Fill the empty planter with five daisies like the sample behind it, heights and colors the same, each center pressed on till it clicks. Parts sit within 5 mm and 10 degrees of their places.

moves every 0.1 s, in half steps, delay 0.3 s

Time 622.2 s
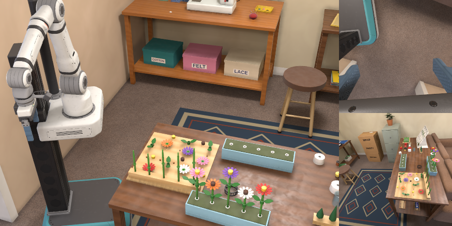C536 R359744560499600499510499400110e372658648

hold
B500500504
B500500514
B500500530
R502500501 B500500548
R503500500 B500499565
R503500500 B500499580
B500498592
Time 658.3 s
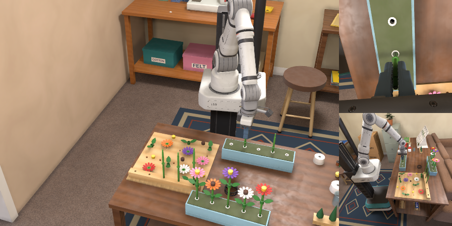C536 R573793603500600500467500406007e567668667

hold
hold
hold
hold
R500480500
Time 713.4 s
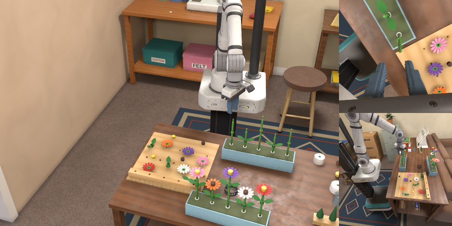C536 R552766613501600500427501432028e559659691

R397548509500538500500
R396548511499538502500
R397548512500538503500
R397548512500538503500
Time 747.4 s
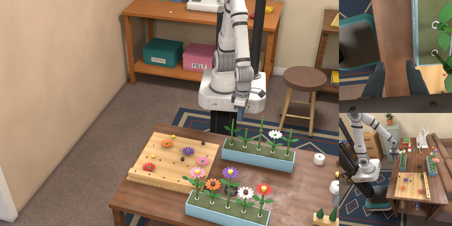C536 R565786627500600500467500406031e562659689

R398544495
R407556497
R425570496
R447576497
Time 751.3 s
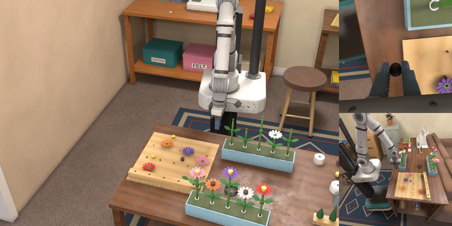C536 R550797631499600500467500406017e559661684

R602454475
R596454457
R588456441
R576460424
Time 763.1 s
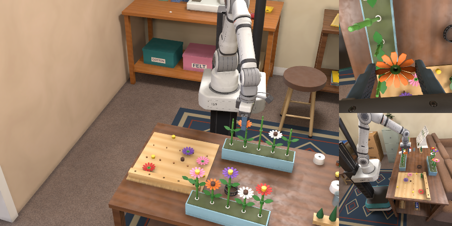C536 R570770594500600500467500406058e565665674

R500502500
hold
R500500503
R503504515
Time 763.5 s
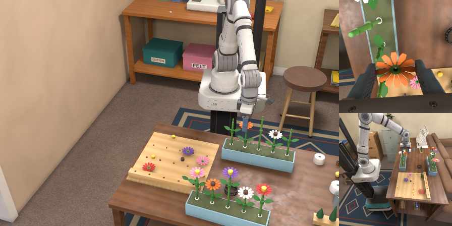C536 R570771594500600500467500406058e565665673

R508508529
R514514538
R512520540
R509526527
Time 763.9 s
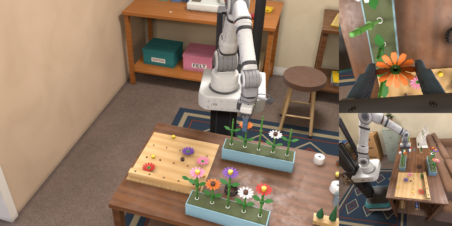C536 R571772596500600500467500406058e565664675

R505528514
R502526504
R500524503
R500522500
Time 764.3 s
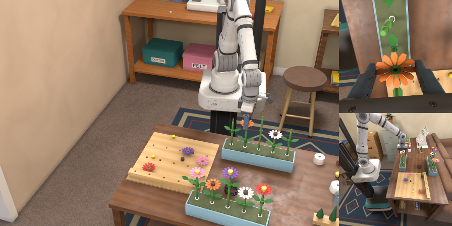C536 R573776603500600500467500406058e566663677

R500524500
R500520500
R500516500
hold
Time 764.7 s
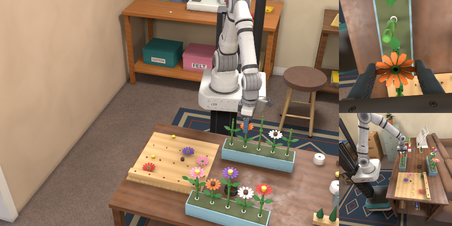C536 R574782603500600500467500406058e566665674

hold
hold
R499500502500500500510
hold
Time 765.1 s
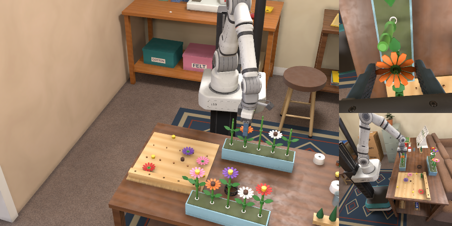C536 R574784603500600500467500406058e567665673

R500500500
hold
hold
hold
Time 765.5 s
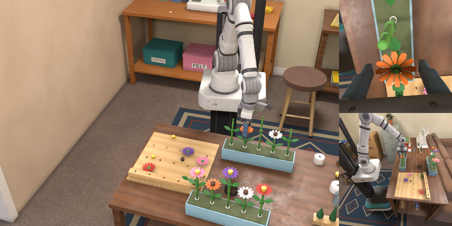C536 R573784603500600500467500406068e566665673

R500480500
R498460493500498500463
R486456469500494500500
R471472443500490500500
R453498429500484500500
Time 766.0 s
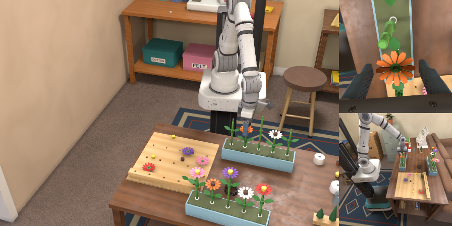C536 R573780603500600500467500406068e566664675

R437518431500480500500
R417530454500476500500
R403536479500476500500
R397538499497476500500
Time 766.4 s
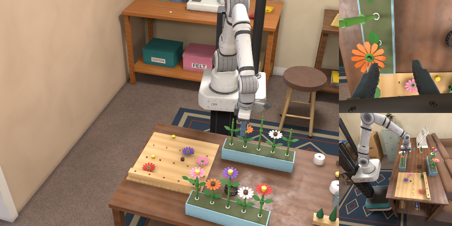C536 R564778590500600500477500403040e563668667

R397536512497476500500
R397536519499476502500
R397536522500476500500
R398538525500476500500
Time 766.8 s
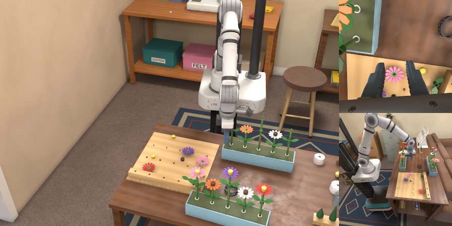C536 R544786588500600500495500400031e554672661

R399538526500476500500
R401540527499476502500
R405548525499476502500
R417558522499476502500
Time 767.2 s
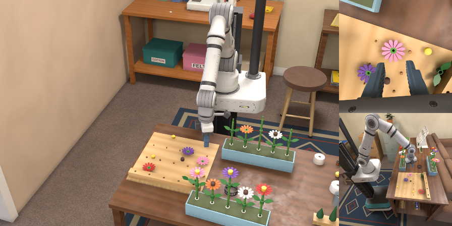C536 R520794594501600500514500401031e544674660

R435564516502476501500
R460556510502480501500
R481542505499486502500
R493526502499492502500
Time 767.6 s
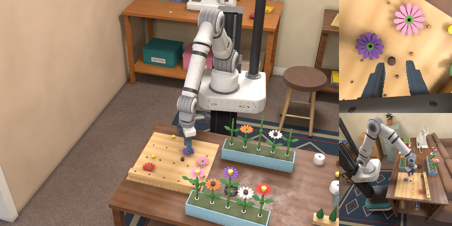C536 R505805598500600500529500404031e534680656

R499516502
R500508500500500500500
hold
hold
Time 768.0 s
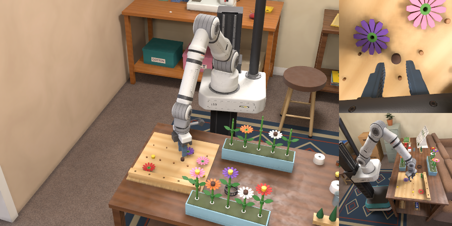C536 R502811599500600500536500407031e531684653

hold
R501514498
R503528500
R503538500
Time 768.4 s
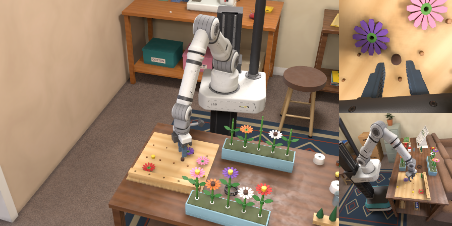C536 R503812599500600500536500407031e531684653

R500536500
R500526500
R500516500
R500508500
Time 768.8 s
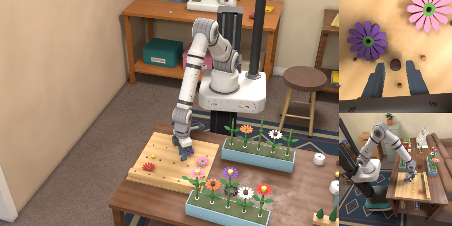C536 R503818599500600500536500407031e529687649

hold
hold
R500500500500500500477
hold
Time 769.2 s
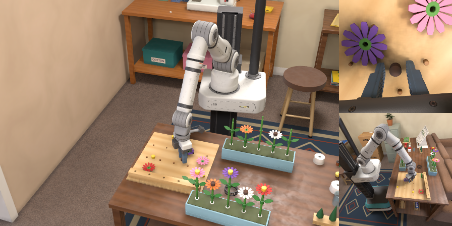C536 R503821599500600500536500407031e529689648

hold
hold
hold
hold
hold
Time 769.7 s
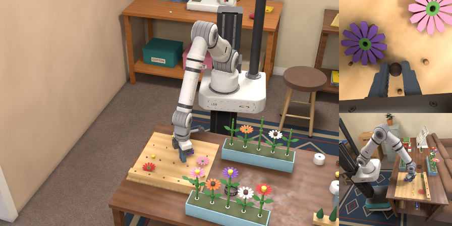C536 R503821598500600500536500407017e529689648

hold
R502480501
R507458500
R530438497500504500500
R555430494500510500500
R574430492500518500500
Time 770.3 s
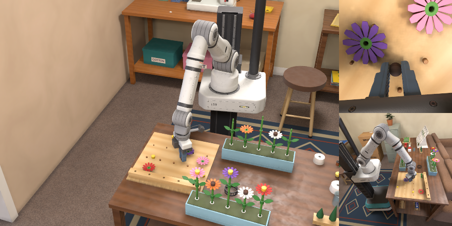C536 R503817599500600500536500407017e530686650

R586436493500522500500
R590444491500524500500
R592446492501524498500
R592446492501524498500
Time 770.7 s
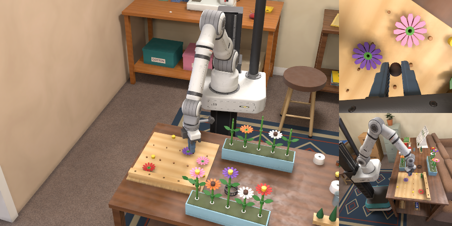C536 R517803597499600499525500403017e540677657

R592444492501524498500
R592446492500524500500
R592446495500524500500
R592446498500524500500
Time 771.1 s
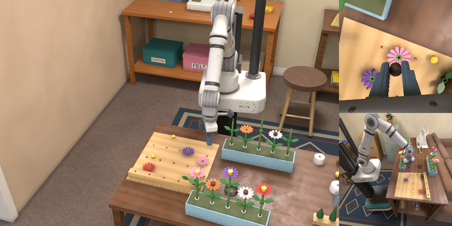C536 R536791595500600500508500400017e551671663

R592444502501524498500
R590444508501524498500
R587448518501524498500
R574460532500524500500
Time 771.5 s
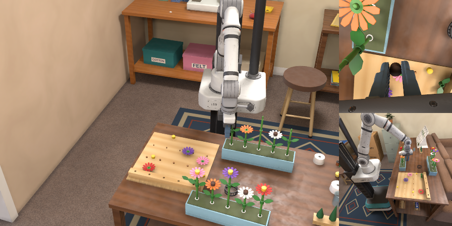C536 R556780595499600500490500400017e560667669

R555476540500522500500
R533496533500518500500
R517510521501514498500
R508516509501508498500
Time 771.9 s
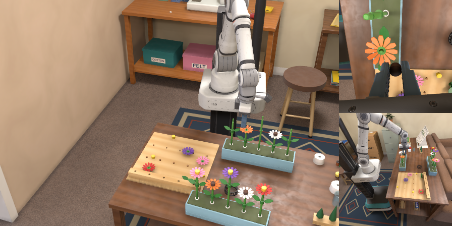C536 R571771600499600500473500404017e565663678

R503512502
R502506501
R500502500
hold
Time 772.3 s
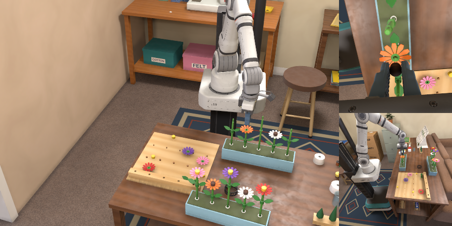C536 R574773603500600500467500406017e566663679

hold
R500514500
R497528500
R497534500
R500528500
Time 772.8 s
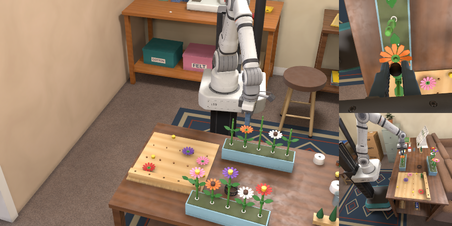C536 R574776603500600500467500406017e566663678

R502522501
R500518500
R500518500
R500518500
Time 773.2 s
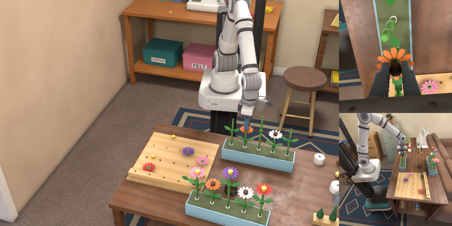C536 R574781603500600500467500406017e566664675

R500520503
R499524502
R499526502
hold
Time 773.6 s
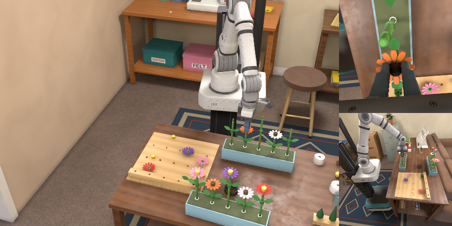C536 R574782603500600499467500406017e566665673

hold
R499516502
R499508502
R499504502
R500502503502500501510
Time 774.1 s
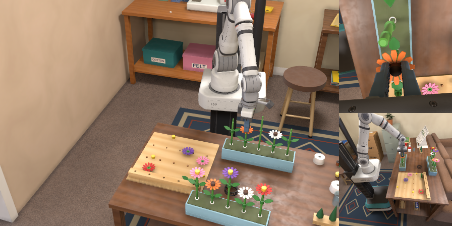C536 R573782603500600500467500406017e566665673

R500500503502500501508
hold
R500502500500500500500
hold
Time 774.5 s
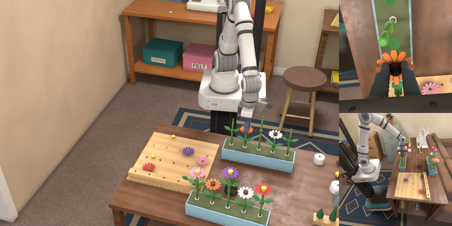C536 R573782603500600500467500406024e566665674

hold
R498482499
R496462495500502500540
R487456475500506500540
R472468451500512500540
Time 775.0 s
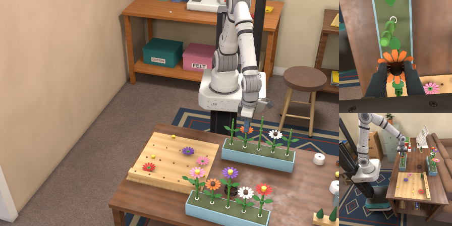C536 R573781603500600500467500406025e566664674

R453492429500520500540
R440512421500526500536
R423526433500528500500
R409532451500528500500
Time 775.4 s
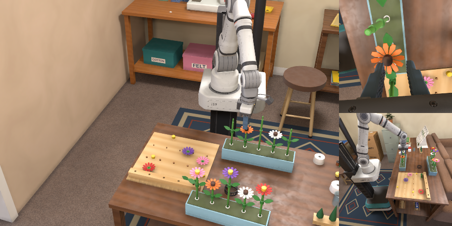C536 R569774596500600500462500408041e564666672

R399532471499530502500
R397532484499530502500
R396532491499530502500
R395534495500528500500
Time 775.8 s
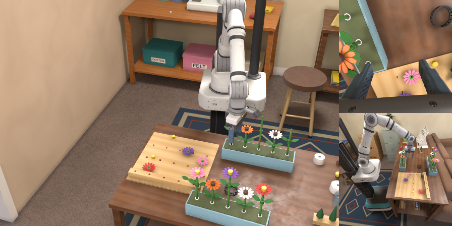C536 R550780583500600501441501419072e557672660

R396532498499528502500
R395534503499528502500
R395532505500530500500
R394532504500530500500
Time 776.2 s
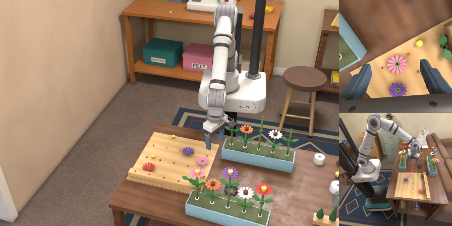C536 R531786582501600500428501431072e547676656

R395534503502528501500
R396534504500528503500
R395532505499530502500
R395532505499530502500
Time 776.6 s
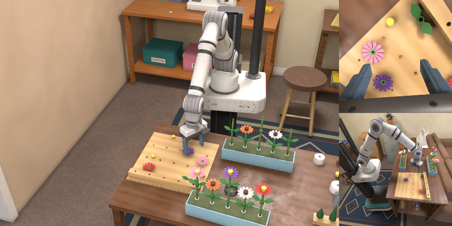C536 R509793583501600500415501448072e536682652

R395534505500528500500
R396536504500528500500
R404536504500528500500
R416538504500528503500
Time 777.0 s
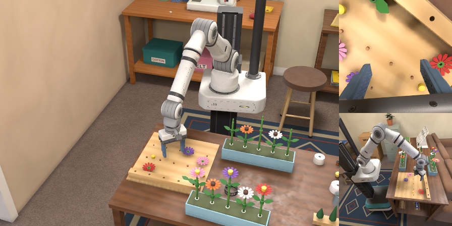C536 R484801584500600500405501469072e524690649

R440536502500524503500
R464530500499518502500
R484520501
R494514501
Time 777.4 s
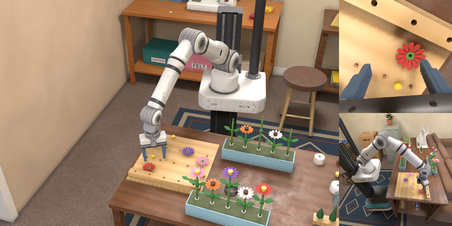C536 R467808585500600501401500488072e513700647

hold
R500502500
R500500500500500500500
hold
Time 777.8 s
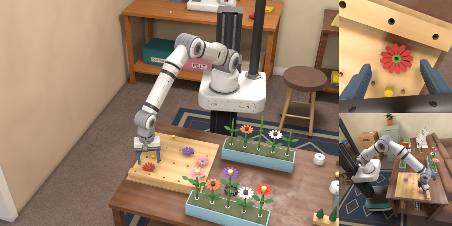C536 R465811585500600500400500492072e511702647

R500502500
R498512499
R500526497
R500536497
R500536500
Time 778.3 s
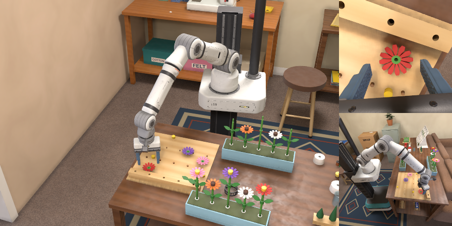C536 R465812585500600500400500492072e511703646

R500526500
R500516500
hold
hold
